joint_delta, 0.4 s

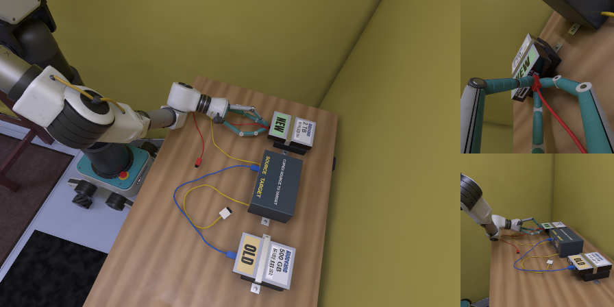R joints 51 2 -123 61 -29 -65 -49, 645 153 42, 94 19 -28, -28 -5 -96, 1, tips 0 -11 196, 3 4 198, -3 3 199. Torso joints 524. Camera 661 -392 781, -10 47 -87, 93 35 8

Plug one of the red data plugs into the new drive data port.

R508500504485504517502564t500532486i457472469m545473469
